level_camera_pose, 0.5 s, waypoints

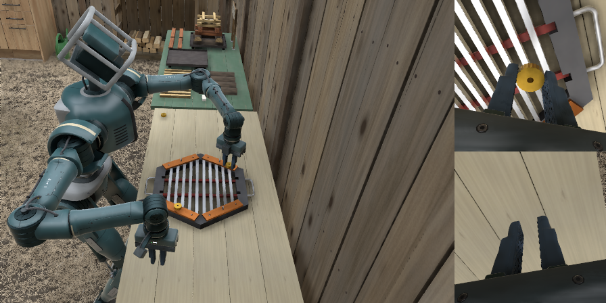R -138 896 673, -1 100 0, -99 -1 11, 18. L 75 918 1171, 0 100 1, 85 1 -52, 28. Base. Camera 1037, 4 59 81, 100 -7 0
R466724418499600500401499511018 L519729543500600501585501448028 B500500500

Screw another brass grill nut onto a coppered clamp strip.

L514730504500600500600500504000
